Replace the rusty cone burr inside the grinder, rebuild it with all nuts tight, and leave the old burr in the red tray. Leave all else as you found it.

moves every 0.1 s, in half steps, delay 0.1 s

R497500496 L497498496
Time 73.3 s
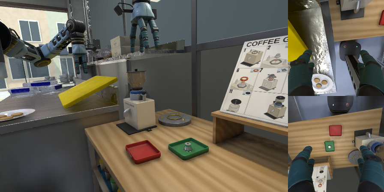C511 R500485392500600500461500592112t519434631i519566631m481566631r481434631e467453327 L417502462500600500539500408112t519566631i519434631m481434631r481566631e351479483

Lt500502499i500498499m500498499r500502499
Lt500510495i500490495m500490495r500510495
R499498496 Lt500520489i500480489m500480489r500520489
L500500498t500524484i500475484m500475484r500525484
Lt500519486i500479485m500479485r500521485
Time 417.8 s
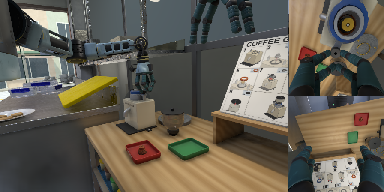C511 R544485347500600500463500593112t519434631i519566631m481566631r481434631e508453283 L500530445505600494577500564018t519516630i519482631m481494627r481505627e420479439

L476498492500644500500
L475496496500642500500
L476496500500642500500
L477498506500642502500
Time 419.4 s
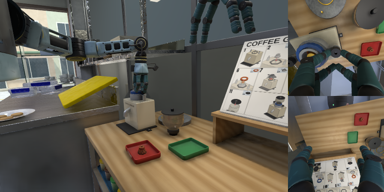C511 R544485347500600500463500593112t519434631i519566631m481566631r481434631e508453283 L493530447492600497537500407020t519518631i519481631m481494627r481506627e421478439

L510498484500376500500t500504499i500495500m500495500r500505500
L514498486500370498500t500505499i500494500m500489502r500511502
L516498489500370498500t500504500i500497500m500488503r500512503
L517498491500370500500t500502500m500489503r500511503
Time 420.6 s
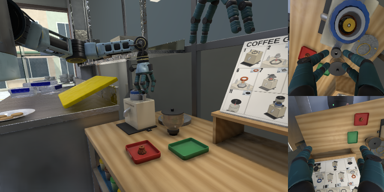C511 R543485347500600500463500593112t519434631i519566631m481566631r481434631e508453283 L501530447507600496543500590031t519524631i519476631m481477631r481523631e421480439

L501498516502370500500
L497498517502372500500
L492498515500372498500
L490498514500378498500
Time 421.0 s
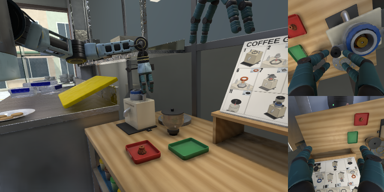C511 R544485347500600500463500593112t519434631i519566631m481566631r481434631e508453283 L501530451507600504458500591030t519522630i519476631m481477631r481523631e421480439

L489498510500414500500
L492498503500456500500t499502501
hold
hold
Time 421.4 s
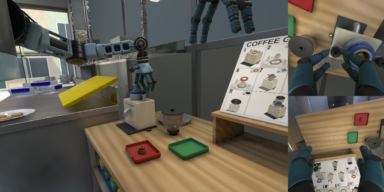C511 R543485347500600500463500593112t519434631i519566631m481566631r481434631e508453283 L500530452506600506427500568030t519522631i519476631m481477631r481523631e421481439

Lt500503501
Lt500496500i500504500m500505500r500495500
L500500498500502500500
L500500498500504500500t500495500i500504500
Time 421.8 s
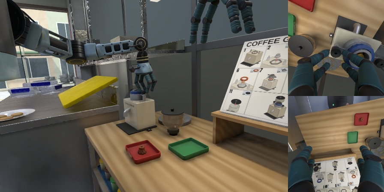C511 R543485347500600500463500593112t519434631i519566631m481566631r481434631e508453283 L500530452506600506427500569025t518519631i519479631m481480631r481520631e421481439

L501498496502510500500t500495500i500504500m500505500r500495500
L501498494502516500500t501500500i500500501m500501500r500499500
L503498491500534500500t500494498i500509497m500508497r500492497
L504498489500556500500t500488495i500518493m500516493r500484493
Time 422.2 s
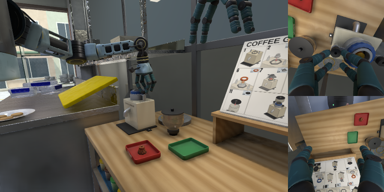C511 R543485347500600500463500593112t519434631i519566631m481566631r481434631e508453283 L500530452506600506434500575023t519519631i519479631m481483631r481517631e421481439

L504498485500588500500t500484493i500524489m500522490r500478490
L503498481500616500500i500523490m500517492r500483492
L500496478500634500500t500484494i500524490
L498496476500640500500m500511495
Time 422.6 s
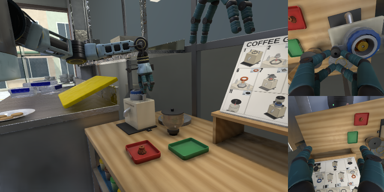C511 R544485347500600500463500593112t519434631i519566631m481566631r481434631e508453283 L501530449508600500501500600019t519517630i519481630m481494626r481506626e421480439

L494496477500642500500
L488496478500642500500
L485496480500642500500
L481498483500642500500
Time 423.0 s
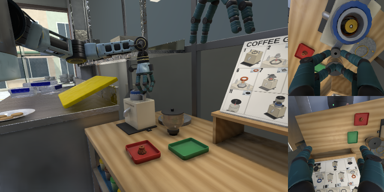C511 R544485347500600500463500593112t519434631i519566631m481566631r481434631e508453283 L500530445505600494577500564019t519517630i519481631m481495627r481506626e420480439

L478498487500642500500
L476496492500642500500
L475496498500642500500
L476496502500642500500
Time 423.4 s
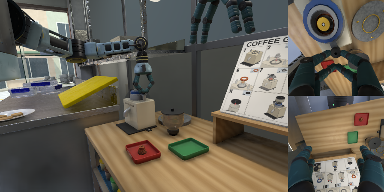C511 R544485347500600500463500593112t519434631i519566631m481566631r481434631e508453283 L496530444499600492599500483019t519517630i519482631m481495627r481506626e420479439

L477498506500642500500
L479498510500642500500
L482498515502642500500
L486496516502634500500
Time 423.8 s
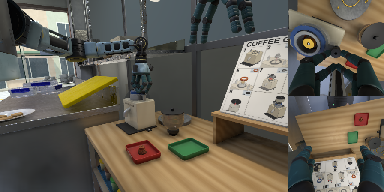C511 R543485347500600500463500593112t519434631i519566631m481566631r481434631e508453283 L493530446493600496551500414019t519517631i519482630m481495627r481506626e420478439

L492496511502594500500
L495496505500548500500
hold
hold
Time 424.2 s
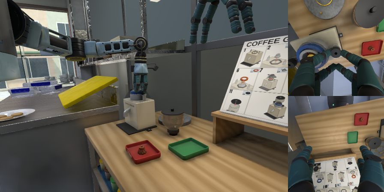C511 R544485347500600500463500593112t519434631i519566631m481566631r481434631e508453283 L492530448492600498522500402019t519517631i519482631m481495627r481506626e420477440

hold
L499498496500476500500t500488495i501518493m500508496r500492496
L501498492500448500500t500496499i500506498m500503499r500497499
L504498487502410500500t500501500i500499500m500499500r500501500
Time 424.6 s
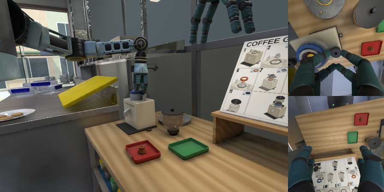C511 R543485347500600500463500593112t519434631i519566631m481566631r481434631e508453283 L493530447492600496539500408021t519519631i519481631m481494627r481506627e420477440

L510498484502380500500t500503500i500497500m500497500r500503500
L514498484500362500500t500504500i500495500m500495500r500505500
L516498485500356500500t500504500i500494500m500489502r500511502
L518498489500356500500t500503500i500498500m500487503r500512503
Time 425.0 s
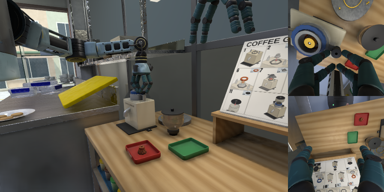C511 R543485347500600500463500593112t519434631i519566631m481566631r481434631e508453283 L495530445497600492594500466031t519523631i519476631m481487628r481513628e421479439

L519498493500356500500t500501500m500489503r500511503e506498499
L520498499500356500500i500501500m500492502e504502497
L519496503500356500500r500505501e506498499
L517498507500354500500m500497501r500503501e504504497
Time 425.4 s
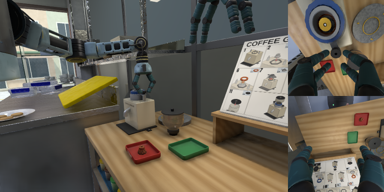C511 R543485347500600500463500593112t519434631i519566631m481566631r481434631e508453283 L499530445503600492592501540031t519524631i519477631m481478630r481521630e421479439

L514498510502354500500
L511498514502354500500
L507498515502356498500
L503498518500356498500
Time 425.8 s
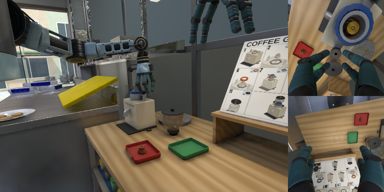C511 R543485347500600500463500593112t519434631i519566631m481566631r481434631e508453283 L501530448508600498527500596031t519524631i519477631m481477631r481523631e421479439

L497498519500356500500
L493498517500354500500
L488498516500362500500
L491498510502404500500
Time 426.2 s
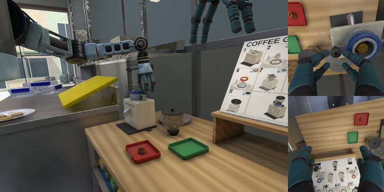C511 R544485347500600500463500593112t519434631i519566631m481566631r481434631e508453283 L500530452506600505436500577029t519522631i519477631m481477631r481523631e421480439

L492498503500452500500t500502500
Lt500503501
L498498498
hold
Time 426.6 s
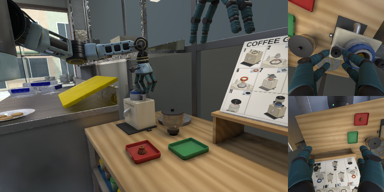C511 R544485347500600500463500593112t519434631i519566631m481566631r481434631e508453283 L500530452505600506427500569029t519522631i519477631m481477631r481523631e421481439

Lt500496500i500504500m500505500r500496500
hold
L500498498502504500500t500495500i500504500r500496500
L499498496502510500500t500496500i500504500m500505500r500496500
L501498496500518500500t500497500i500499500r500496500
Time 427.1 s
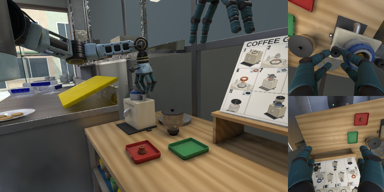C511 R543485347500600500463500593112t519434631i519566631m481566631r481434631e508453283 L500530452506600506429499570022t519518631i519480631m481482631r481519631e421481439

L503498493500534500500t500497499i500504499m500504499r500497499
L505498491500554500500t500491497i500513496m500511496r500489496
L506498485500588500500t500486494i500523491m500519491r500481492
L505498481500616500500t500484493i500524489m500520490r500480491
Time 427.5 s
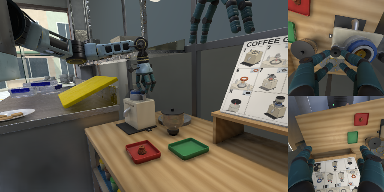C511 R543485347500600500463500593112t519434631i519566631m481566631r481434631e508453283 L501530451507600504453500588019t519517631i519481631m481492628r481510628e421480439

L502498477500634500500t500483493i500525489r500485493
L498498476500640500500m500511494
L492498475500640500500m500511495
L488498478500640500500
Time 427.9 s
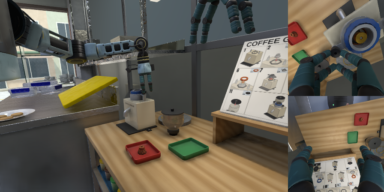C511 R544485347500600500463500593112t519434631i519566631m481566631r481434631e508453283 L502530448508600498523500597018t519516630i519481631m481495626r481506627e421480439

L485498480500642500500
L481498483500642500500
L478498487500642500500
L476498492500642500500
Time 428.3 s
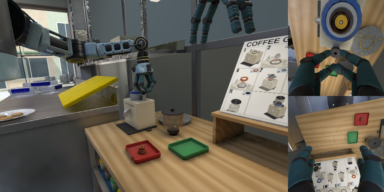C511 R544485347500600500463500593112t519434631i519566631m481566631r481434631e508453283 L499530445504600493589500546018t519516630i519482631m481495627r481506627e421479439

L475498498500642500500
L476498502500642500500
L477498508500640500500
L480498511500640500500
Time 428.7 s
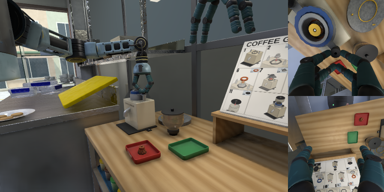C511 R544485347500600500463500593112t519434631i519566631m481566631r481434631e508453283 L495530444497600492593500462018t519516630i519482631m481495627r481506627e420478439

L482498515500640500500
L486498516502634500500
L490498514502594500500
hold
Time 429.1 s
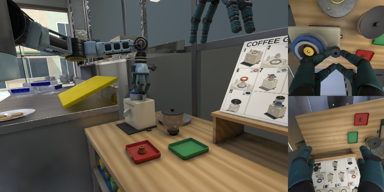C511 R543485347500600500463500593112t519434631i519566631m481566631r481434631e508453283 L493530447493600497535500406018t519516630i519482631m481495627r481506627e420477440

L496498503500514502500
hold
hold
L499498496502476500500t500488496i500519493m500509496r500492496
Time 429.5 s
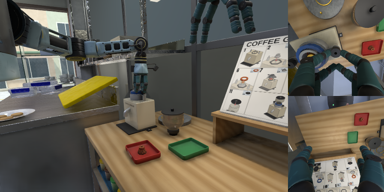C511 R544485347500600500463500593112t519434631i519566631m481566631r481434631e508453283 L492530447491600498523500403018t519516631i519482631m481495627r481506627e421477439

L501498494502448498500t500496499i500507498m500503499r500497499
L504498489502410498500t500501500i500499500m500499500r500501500
L508498487500380500500t500503500i500497500m500497500r500503500
L514498486500362500500t500504500i500494500m500495500r500505500
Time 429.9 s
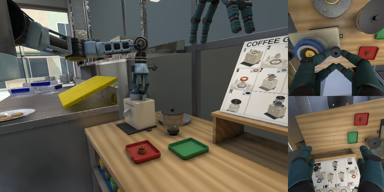C511 R543485347500600500463500593112t519434631i519566631m481566631r481434631e508453283 L493530446494600495563500422022t519519631i519481631m481493627r481508627e420478439

L516498487500356500500t500505500i500493500m500488502r500510502
L518498489500356500500t500505500i500497500m500487503r500512503
L519498493500356498500t500502500m500488503r500511503
L520498497500356500500e504502497
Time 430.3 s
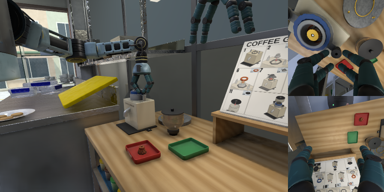C511 R543485347500600500463500593112t519434631i519566631m481566631r481434631e508453283 L496530444499600492599500487033t519524631i519476631m481483629r481517629e421479439

L519498503500356500500t500499500m500495501r500504501e504496499
L517498507500356500500r500503501e504502497
L514498512502354500500e504504497
L511498514502354500500
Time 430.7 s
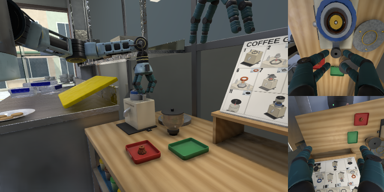C511 R543485347500600500463500593112t519434631i519566631m481566631r481434631e508453283 L500530446505600494573500568032t519524631i519476631m481477631r481523631e421479439

L507498515500356500500
L503498516500356498500
L499498518500356498500
L493498517500356500500
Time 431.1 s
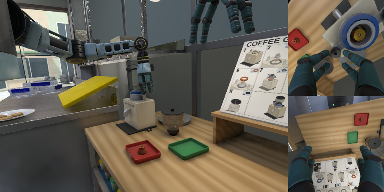C511 R543485347500600500463500593112t519434631i519566631m481566631r481434631e508453283 L501530449508600501483500599031t519523631i519476631m481477631r481523631e420480439

L488498516500364500500
L489498510502404500500
hold
Lt500502500
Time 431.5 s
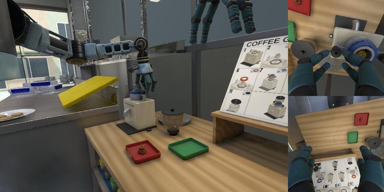C511 R543485347500600500463500593112t519434631i519566631m481566631r481434631e508453283 L500530452506600507428500570030t519522631i519476631m481477631r481523631e421481439

L498498498500498500500t500503500
hold
Lt500497500i500504500m500504500r500495500
L498498498500502500500
L498498498500504500500i500504500r500495500
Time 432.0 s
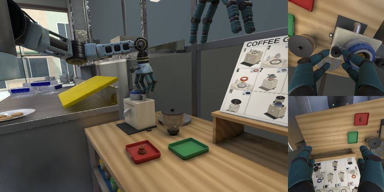C511 R543485347500600500463500593112t519434631i519566631m481566631r481434631e508453283 L500530452506600506428500569026t519520631i519478631m481479631r481521631e421481439

L499498496500510500500t500496500i500504500m500504500r500495500
L501498496500516500500t500496500i500499500m500504500
L503498493500534500500t500499500i500501500m500501500r500499500
L504498489500556500500t500496499i500509497m500507498r500492497
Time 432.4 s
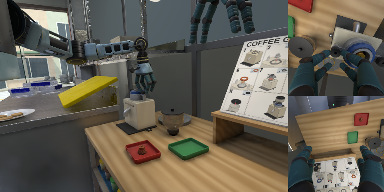C511 R543485347500600500463500593112t519434631i519566631m481566631r481434631e508453283 L500530452506600506432500574022t519518631i519479631m481483631r481517631e421481439

L506498485500588500500t500490496i500519493m500515494r500484493
L505498481500614500500t500486494i500524490m500521490r500478489
L500498478500632500500t500486494m500517492r500483492
L498498476500640500500t500484494i500524490m500512494r500488494
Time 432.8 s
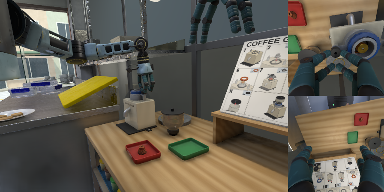C511 R544485347500600500463500593112t519434631i519566631m481566631r481434631e508453283 L501530450508600502481500598018t519516630i519482630m481493627r481505626e421480439

L492498477500642500500t500485494
L488498478500640500500
L485498482500640500500
L481498485500640500500
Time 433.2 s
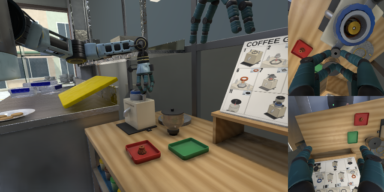C511 R544485347500600500463500593112t519434631i519566631m481566631r481434631e508453283 L500530446506600494569500572018t519516630i519482631m481493627r481504626e421480439

L478498489500642500500
L476498492500642500500
L475498498500642500500
L476498502500640500500
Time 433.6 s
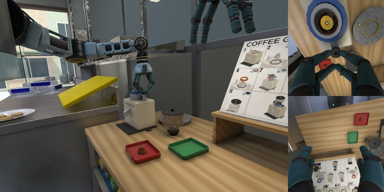C511 R544485347500600500463500593112t519434631i519566631m481566631r481434631e508453283 L497530444500600492600500505018t519516630i519482631m481493627r481504626e421479439

L477498508500640500500
L480498511500640500500
L482498515500640500500
L486498516500632500500
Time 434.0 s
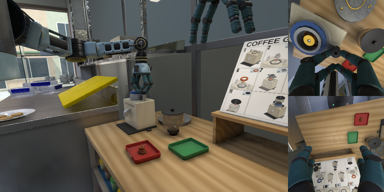C511 R543485347500600500463500593112t519434631i519566631m481566631r481434631e508453283 L494531445494600494569500428018t519516630i519482631m481493627r481504626e420478439

L492498513502594500500
L495498507
hold
L498498500500502500500
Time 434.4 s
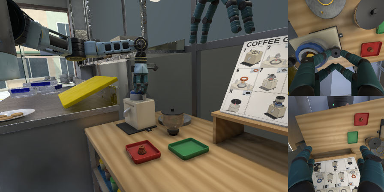C511 R543485347500600500463500593112t519434631i519566631m481566631r481434631e508453283 L492531447492600498524500403018t519517630i519482631m481493627r481504626e420477440

hold
hold
L499498496500474500500t500488496i500518493m500509496r500491496
L501498492500448500500t500496499i500506498m500503499r500497499
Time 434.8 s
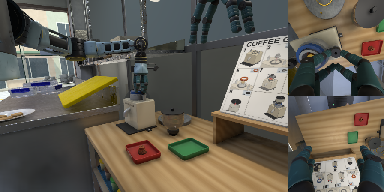C511 R543485347500600500463500593112t519434631i519566631m481566631r481434631e508453283 L493530447492600498527500404018t519517630i519482631m481493627r481505626e420477439

L504498487500410500500t500501500i500499500m500499500r500501500
L508498485500382500500t500503500i500497500m500497500r500503500
L514498486502362500500t500505500i500495500m500495500r500505500
L516498487502356500500
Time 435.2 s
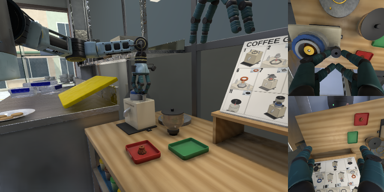C511 R543485347500600500463500593112t519434631i519566631m481566631r481434631e508453283 L494530446494600494572500430023t518520631i519480631m481491627r481507627e420478439

L519498491500356500500i500498500e506498499
L519498493500356500500t500500499m500494502r500508502e506498499
L520498499500356500500t501500500i500499500m500492503r500510503e504502497
L519498503500356500500t500500501m500491503r500511503
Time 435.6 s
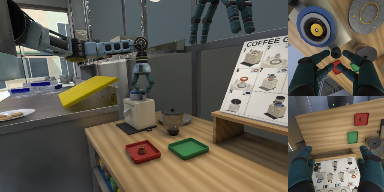C511 R543485347500600500463500593112t519434631i519566631m481566631r481434631e508453283 L497530444501600492599500510029t518523630i519478631m481486628r481512628e421478439

L517498507500358498500m500493502r500508502
L514498510500358500500t500501500m500495501
L511498514500356500500m500497501r500503501
L507498515500356500500r500502501
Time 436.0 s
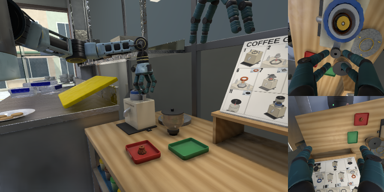C511 R543485347500600500463500593112t519434631i519566631m481566631r481434631e508453283 L501530447507600496547500588030t519523631i519477631m481478631r481522630e421479439

L503498518502356500500
L497498517502356500500
L493498517500356500500
L488498516500364498500
